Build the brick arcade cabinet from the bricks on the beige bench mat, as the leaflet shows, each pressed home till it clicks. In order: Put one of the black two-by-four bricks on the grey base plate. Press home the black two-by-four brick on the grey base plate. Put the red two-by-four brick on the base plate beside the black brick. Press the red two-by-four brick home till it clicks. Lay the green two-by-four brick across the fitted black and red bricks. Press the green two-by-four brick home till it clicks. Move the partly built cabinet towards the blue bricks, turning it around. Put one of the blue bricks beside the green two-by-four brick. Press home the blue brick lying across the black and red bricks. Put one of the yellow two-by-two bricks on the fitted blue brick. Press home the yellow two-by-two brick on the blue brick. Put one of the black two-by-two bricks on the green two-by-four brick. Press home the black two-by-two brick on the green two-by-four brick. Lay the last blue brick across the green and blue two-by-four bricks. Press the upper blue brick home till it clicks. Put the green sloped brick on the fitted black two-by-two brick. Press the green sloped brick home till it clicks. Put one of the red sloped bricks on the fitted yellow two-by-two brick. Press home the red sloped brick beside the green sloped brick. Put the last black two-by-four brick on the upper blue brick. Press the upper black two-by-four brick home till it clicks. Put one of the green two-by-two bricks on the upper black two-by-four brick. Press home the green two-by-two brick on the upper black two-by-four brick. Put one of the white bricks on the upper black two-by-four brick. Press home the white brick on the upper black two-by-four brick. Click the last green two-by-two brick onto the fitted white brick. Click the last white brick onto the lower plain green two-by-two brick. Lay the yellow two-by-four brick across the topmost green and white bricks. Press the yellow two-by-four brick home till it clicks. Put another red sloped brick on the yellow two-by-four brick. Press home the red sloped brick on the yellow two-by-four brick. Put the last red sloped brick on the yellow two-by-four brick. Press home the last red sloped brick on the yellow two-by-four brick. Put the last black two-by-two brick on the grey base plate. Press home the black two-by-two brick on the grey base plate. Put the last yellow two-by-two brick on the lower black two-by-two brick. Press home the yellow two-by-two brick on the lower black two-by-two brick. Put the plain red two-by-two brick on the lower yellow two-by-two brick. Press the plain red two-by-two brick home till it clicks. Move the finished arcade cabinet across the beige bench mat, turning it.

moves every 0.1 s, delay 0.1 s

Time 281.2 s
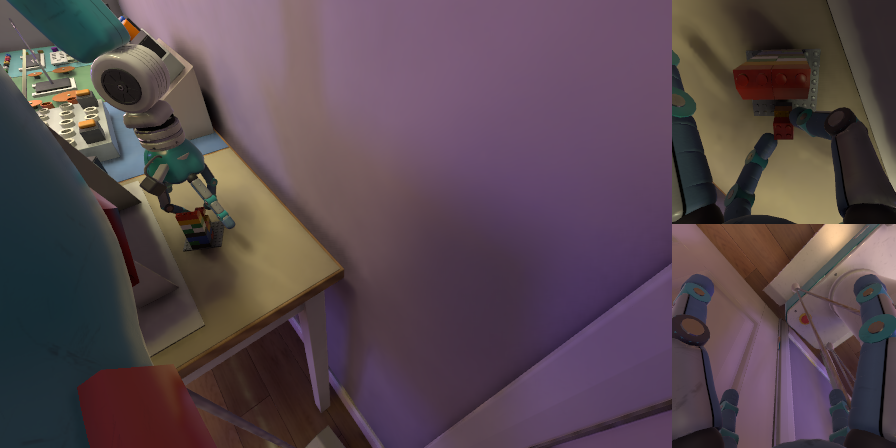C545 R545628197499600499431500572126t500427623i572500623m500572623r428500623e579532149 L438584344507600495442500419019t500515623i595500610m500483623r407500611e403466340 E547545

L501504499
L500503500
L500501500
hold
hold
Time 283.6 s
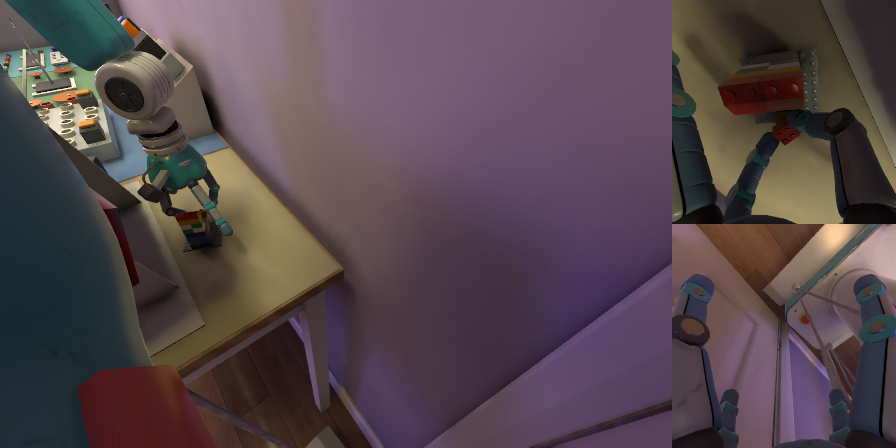C545 R545628197499600499431500572126t500427623i572500623m500572623r428500623e579532149 L438586344505600496434500425015t500513623i595500610m500485622r407500611e404467341 E547545

L500499498504508504500
L500500498505509505500
L500500498505508504500
L501499499503505502500
hold
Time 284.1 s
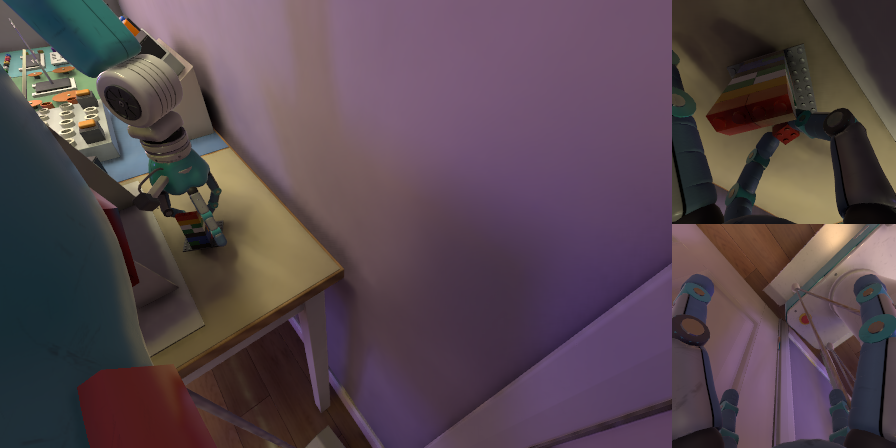C545 R545628197499600499431500572126t500427623i572500623m500572623r428500623e579532149 L438586343498600504424501435015t500513623i595500610m500485622r407500611e404469341 E547545

L500499500
hold
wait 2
L500499499
hold
Lt500502500m500499500r499500500
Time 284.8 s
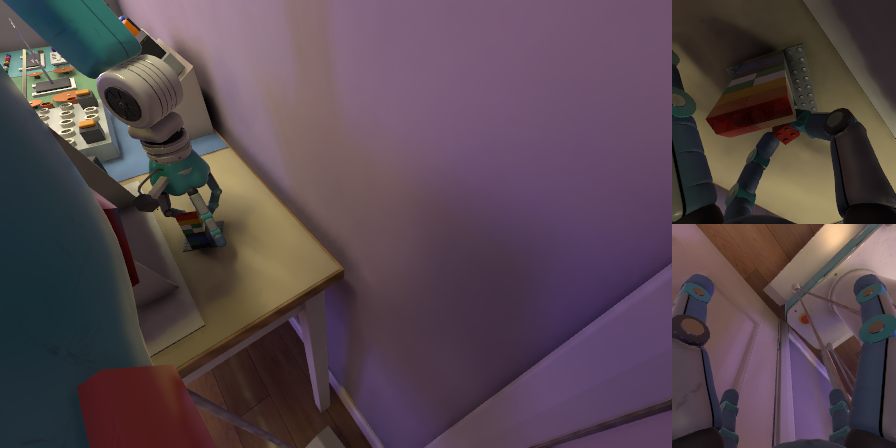C545 R545628197499600499431500572126t500427623i572500623m500572623r428500623e579532149 L438586343498600504424501435015t500513623i595500610m500485622r407500611e404469341 E547545

Lt500505501i501500499m500496501r497500498
Lt500508501i502500498m500494501
Lm500494500r498500498
Lt500504500m500496500
hold
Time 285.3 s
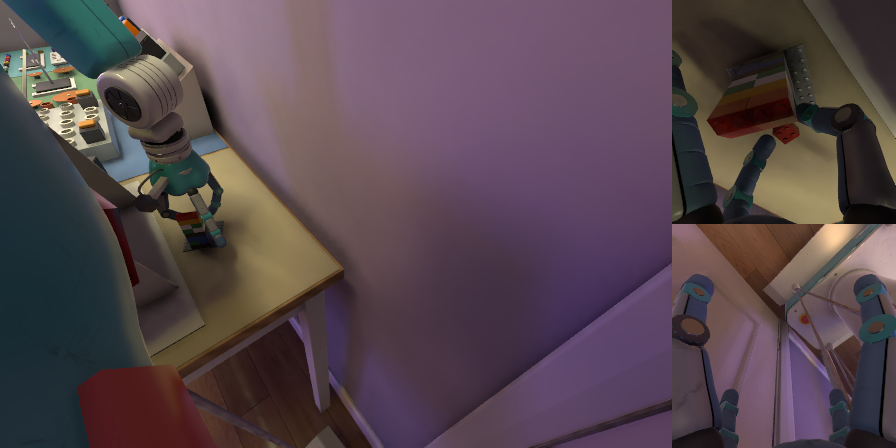C545 R545628197499600499431500572126t500427623i572500623m500572623r428500623e579532149 L438586343498600504424501435028t500521623i594500610m500479623r404500609e404469341 E547545

hold
L500498500
L500492500498498501500e502493502
L501486501497495501500e502488500
L505488508496492501500
L509493514495491501500
